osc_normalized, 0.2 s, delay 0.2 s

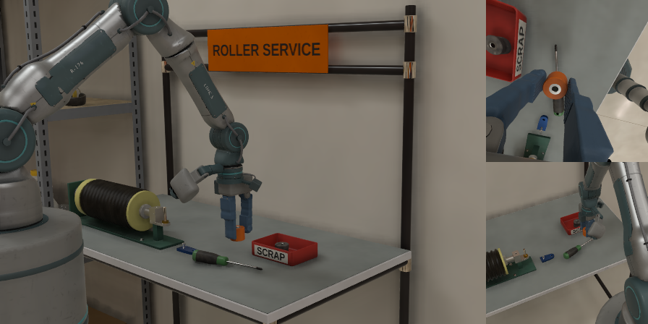R 503 -294 100, 0 -1 -100, -93 36 0, 37. Base. Camera -959 -972 573, 90 40 -18, 40 -92 -2

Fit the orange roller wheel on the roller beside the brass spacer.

[0.131, 0.307, 0.068, 0.000, 0.000, 0.000, 0.36, 0.000, 0.000, 0.000]
